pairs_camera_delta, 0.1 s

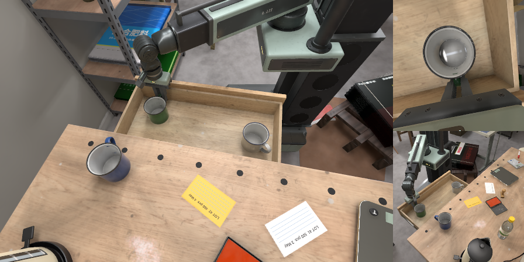R -149 -143 858, 6 48 87, -97 -18 17, 13. Camera 710, -7 -48 -87

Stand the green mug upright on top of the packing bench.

position x=+0 y=+0 z=-1 rotation rx=+0.0 ry=-0.1 rz=+0.0 grip=-13
